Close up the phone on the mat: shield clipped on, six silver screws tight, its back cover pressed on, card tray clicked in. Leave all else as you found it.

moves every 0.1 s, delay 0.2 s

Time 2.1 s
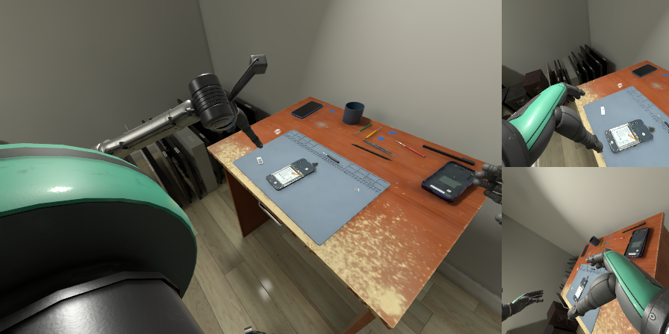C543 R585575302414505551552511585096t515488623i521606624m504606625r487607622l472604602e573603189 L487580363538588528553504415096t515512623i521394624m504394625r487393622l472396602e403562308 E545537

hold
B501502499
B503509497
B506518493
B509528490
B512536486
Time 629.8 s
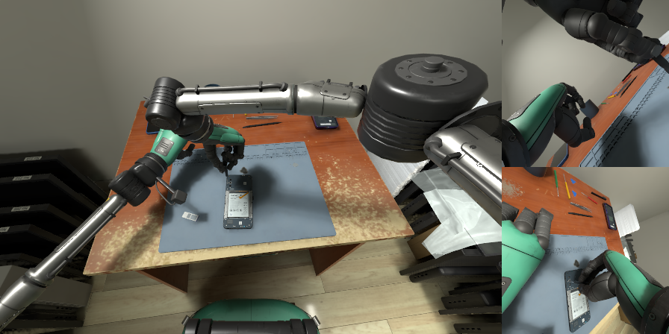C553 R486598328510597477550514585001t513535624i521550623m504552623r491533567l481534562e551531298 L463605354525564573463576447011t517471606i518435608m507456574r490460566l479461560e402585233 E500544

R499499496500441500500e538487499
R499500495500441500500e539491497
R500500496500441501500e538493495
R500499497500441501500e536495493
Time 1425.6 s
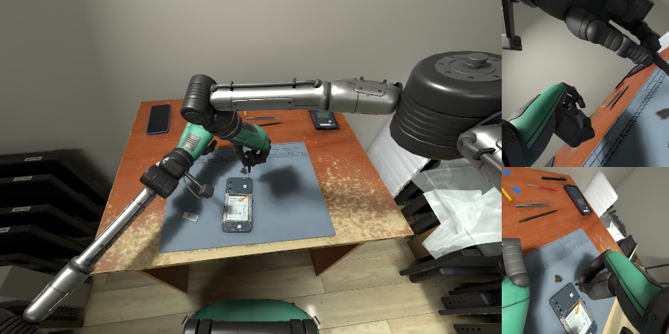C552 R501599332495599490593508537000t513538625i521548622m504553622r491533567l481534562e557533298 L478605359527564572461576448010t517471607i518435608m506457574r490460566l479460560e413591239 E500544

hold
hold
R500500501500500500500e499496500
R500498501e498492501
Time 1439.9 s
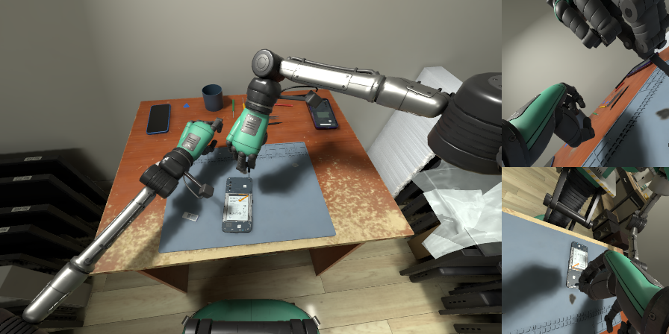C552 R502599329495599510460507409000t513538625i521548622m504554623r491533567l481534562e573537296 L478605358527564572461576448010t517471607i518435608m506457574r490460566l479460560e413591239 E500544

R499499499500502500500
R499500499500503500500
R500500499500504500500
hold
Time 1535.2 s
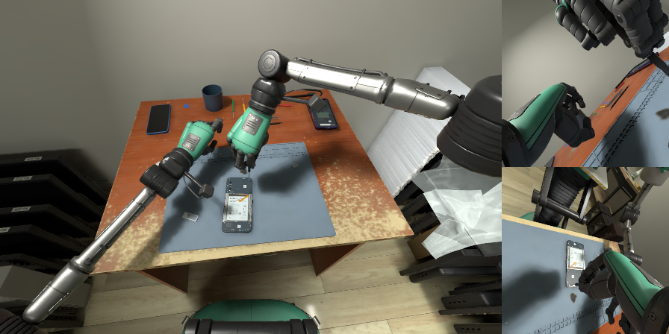C552 R502598329494599509462506408000t513538625i521548622m504554623r491533567l481534562e572537296 L478605359527564572461576448010t517471607i518435608m506457574r490460566l479460560e413591239 E500544

hold
R500501500500497499500
R500501500500505499500
R500501499500507500500
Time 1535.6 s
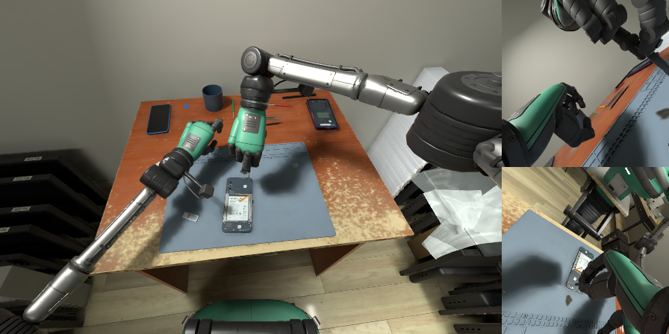C552 R503598330492599507486506401000t513538625i521548622m504554623r491533567l481534562e566537297 L478605358527564572461576448010t517471607i518435608m506457574r490460566l479460560e413591239 E500544

R500500500e505497500
hold
hold
hold
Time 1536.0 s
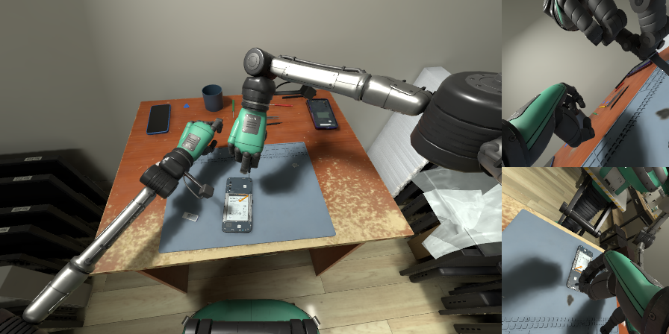C552 R503599330493599507480506402000t513538625i521548622m504554623r491533567l481534562e567537297 L478605358527564572461576448010t517471607i518435608m506457574r490460566l479460560e413591239 E500544

R500500499500502500500
R500500499500504500500
hold
hold
hold
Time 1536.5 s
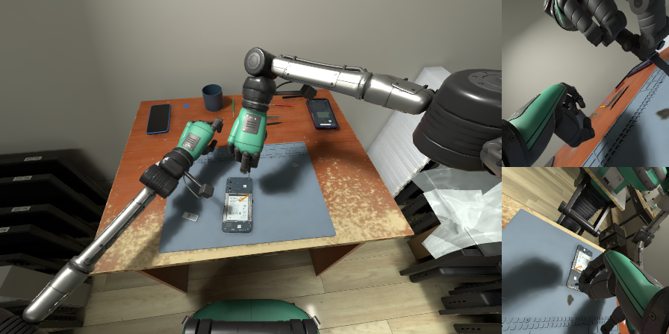C552 R503599329493599508477506403000t513538625i521548622m504554623r491533567l481534562e568537297 L478605358527564572461576448010t517471607i518435608m506457574r490460566l479460560e413591239 E500544

R500500500
hold
hold
R500500499
R500501499
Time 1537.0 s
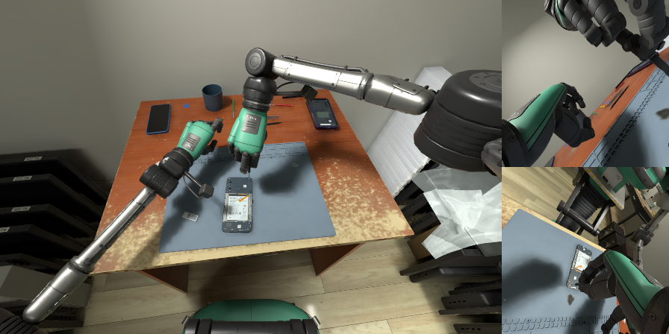C552 R503599329493599508476506403000t513538625i521548622m504554623r491533567l481534562e568537297 L478605358527564572461576448010t517471607i518435608m506457574r490460566l479460560e413591239 E500544

hold
R501501500500501500500
R500501500500504500500
R500501500500507500500
R500500500500511500500
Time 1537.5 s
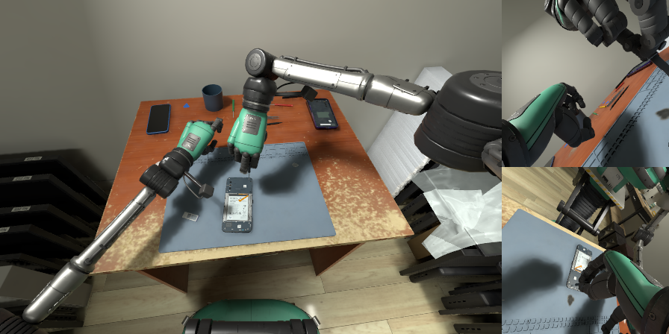C552 R503599329493599508476506403000t513538625i521548622m504554622r491533567l481534562e569537297 L478605358527564572461576448010t517471607i518435608m506457574r490460566l479460560e413591239 E500544

R500500499500514499500
R499501499500516500500
R499501499500516500500
R500501499500516500500
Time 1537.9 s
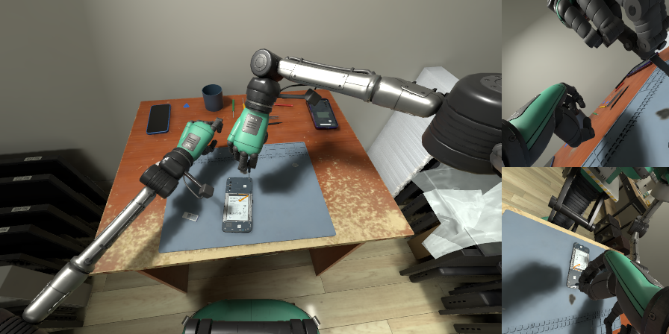C552 R502599329495599509461506408000t513538625i521548622m504554622r491533567l481534562e573538296 L478605358527564572461576448010t517471607i518435608m506457574r490460566l479460560e413591239 E500544

R500501499500515500500e512498497
R499500499500513500500
R499500499500510500500
R500501500499506500500
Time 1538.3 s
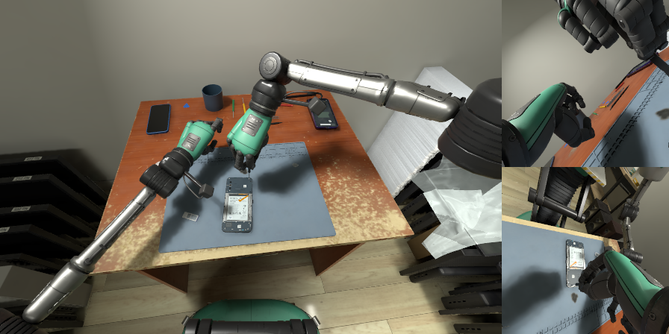C552 R502599329497599510442506419000t513538625i521548622m504554622r491533567l481534562e578537294 L478605359527564572461576448010t517471607i518435608m506457574r490460566l479460560e413591239 E500544

hold
hold
hold
R500501499500504500500
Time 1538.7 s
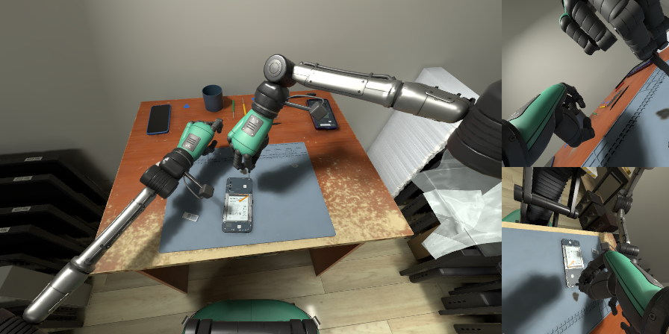C552 R502599329498600509436506423000t513538625i521548622m504554622r491533567l481534562e579538294 L478605359527564572461576448010t517471607i518435608m506457574r490460566l479460560e413591239 E500544

R500501499500509500500
R500500499500514500500
R499500499500517500500
R498501499500519500500e514496495
